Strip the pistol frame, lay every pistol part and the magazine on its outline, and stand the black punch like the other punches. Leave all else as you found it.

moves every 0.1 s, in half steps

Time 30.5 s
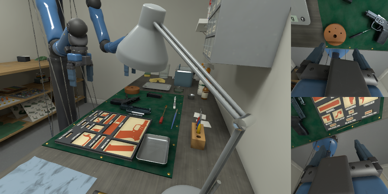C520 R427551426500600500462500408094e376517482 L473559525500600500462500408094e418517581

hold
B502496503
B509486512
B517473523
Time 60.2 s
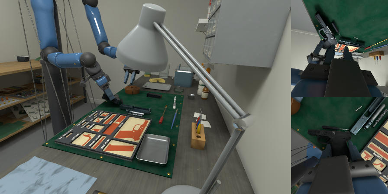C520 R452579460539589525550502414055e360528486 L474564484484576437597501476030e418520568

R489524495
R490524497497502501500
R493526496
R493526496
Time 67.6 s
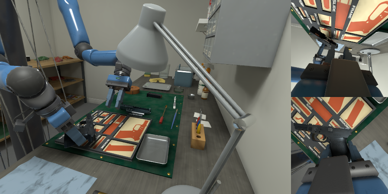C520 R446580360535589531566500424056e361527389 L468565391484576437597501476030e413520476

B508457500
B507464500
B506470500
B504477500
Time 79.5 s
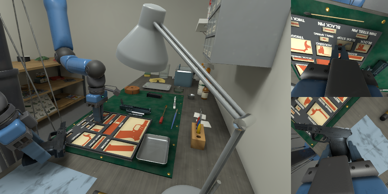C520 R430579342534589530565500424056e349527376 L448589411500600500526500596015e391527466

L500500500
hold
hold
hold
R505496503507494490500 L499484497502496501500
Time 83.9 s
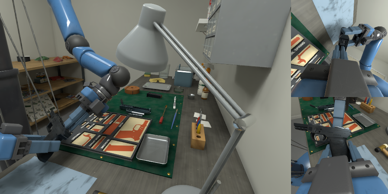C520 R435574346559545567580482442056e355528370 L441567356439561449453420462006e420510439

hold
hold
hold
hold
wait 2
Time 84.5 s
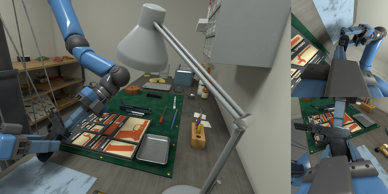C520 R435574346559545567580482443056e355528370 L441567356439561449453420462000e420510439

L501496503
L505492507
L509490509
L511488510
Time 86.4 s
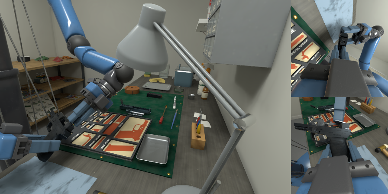C520 R435574347559545567580482443056e355528370 L444563359439561449452420463012e421511441

R498502499497502505500 L503494511499518488532
R496504498492508516500 L495504509495534479500
R492510494484514528500 L489510508493546474500
R488514489476520537500 L489510508493550470500
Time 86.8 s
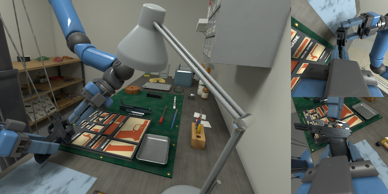C520 R434576345555560558578489438056e353528373 L443564361438569464432429482016e423508437

R484514487473524544500 L491510509493550470500
R482514486472524546500 L491510509493550470500
R486512488475522541500 L491510509494552468500
R489508490482516531500 L494510508492552467500
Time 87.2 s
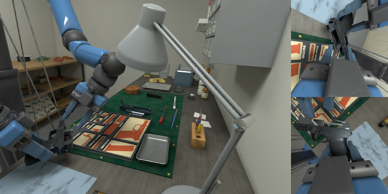C520 R430579343539586534568498426056e349527377 L441567363446583484416448516044e421506432

R492504494490510520500 L495510506491550469500
L495512506493550470500
L495510504493552470500
R499498502500500500500 L495508504493552470500
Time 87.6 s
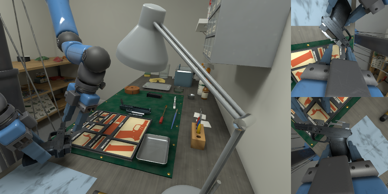C520 R430579342535589530565500424056e349527376 L440569364463593497420470552044e416508430

L495510504493550470500
L495510504493550470500
L496508503493550470500
L497508501493550470500
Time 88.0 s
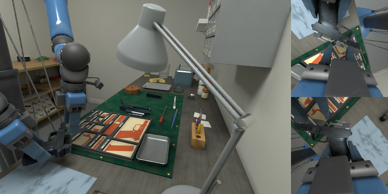C520 R430579342535589530565500424056e348527376 L440571365486599502442490581044e408512432

L497506501493544474500
L497504501495534479500
L499502502496522487500
L500502500498508495500
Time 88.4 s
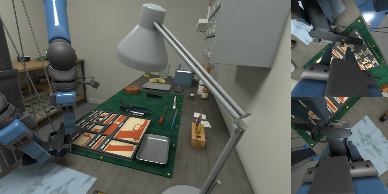C520 R430579342535589530565500424056e348527376 L439572365500600500461500592044e402516436

hold
hold
hold
hold
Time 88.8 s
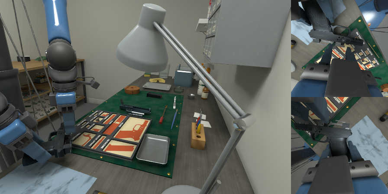C520 R430579342535589530565500424056e348527376 L439572365500600500461500592044e402516436

L501508503
L503516504500502500500
L501520503
L497518501
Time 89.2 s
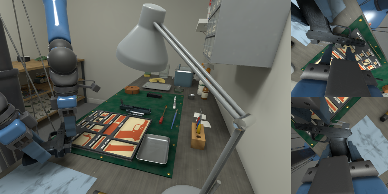C520 R430579342535589530565500424056e348527376 L440576365500600500461500592044e403516436

L498510499
hold
hold
L499498502498500499460
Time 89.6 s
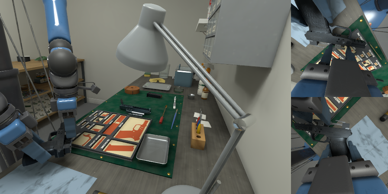C520 R430579342535589530565500424056e348527376 L439577365500600500461500592044e402516436

L499500502500500500460
L499500502500500500460
hold
L500500500
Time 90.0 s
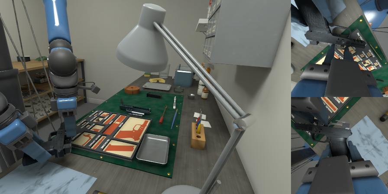C520 R430579342535589530565500424056e348527376 L439577365500600500461500592032e402516436

L500500500500500500468
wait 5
L506500505
L513500509
L519500516
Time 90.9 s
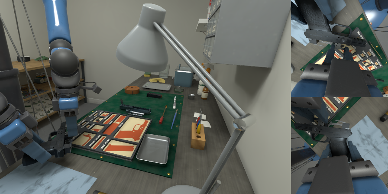C520 R430579342535589530565500424056e348527376 L441577366500600500462500592031e403516437

L520498526500504500500
L519498550500516500500
L518500574500526500500
L515502593500528500500
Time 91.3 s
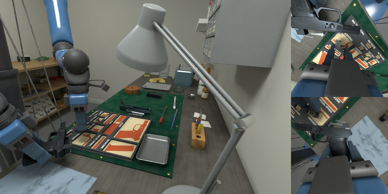C520 R430579342535589530565500424056e348527376 L445577377500600499472501596031e402520444

L515502602500530500500
L518504606503530499500
L519506604503528499500
L517510603500526500500
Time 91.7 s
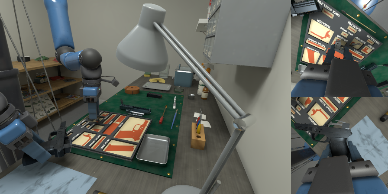C520 R430579342535589530565500424056e348527376 L449578400500600500494500600031e396525460

L517512603500528500500
L518518601503530499500
L518522597503530499500
L515520577500526500500
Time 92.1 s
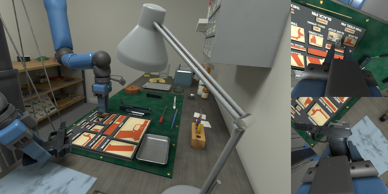C520 R430579342535589530565500424056e348527376 L453581423500600500516500599031e389527470

L508516554500520500500
L504510527
hold
hold
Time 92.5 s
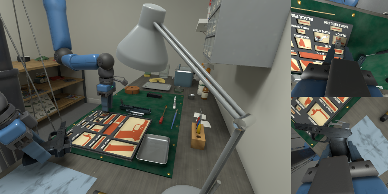C520 R430579342535589530565500424056e348527376 L454584430500600500525500597031e387527473

hold
hold
hold
L500508500500502500500
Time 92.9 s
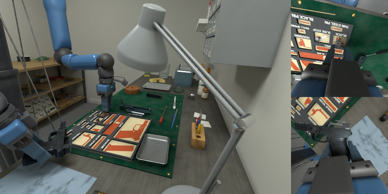C520 R430579342535589530565500424056e348527376 L454584430500600500525500597031e387527473

L500516500500504500500
L498516499
L500514500500502500510
L500508500500500500508
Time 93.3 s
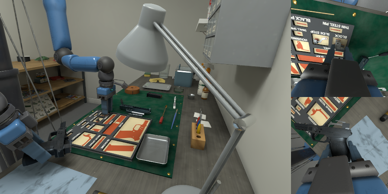C520 R430579342535589530565500424056e348527376 L454588430499600500527500596031e387527473

hold
hold
hold
hold
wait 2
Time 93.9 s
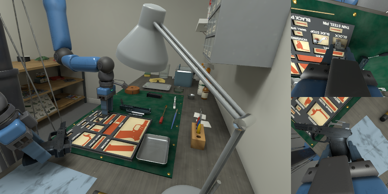C520 R430579342535589530565500424056e348527376 L454588430500600500527500596039e387527473

L498484495
L497470485500496500513
L495462457500488500500
L493458431500480500500
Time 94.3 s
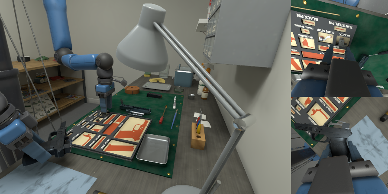C520 R430579342535589530565500424056e348527376 L453582425500600500523500597039e388527471

L492462415500476500500
L491468408500476500500
L490474405500478500500
L488480404500480500500
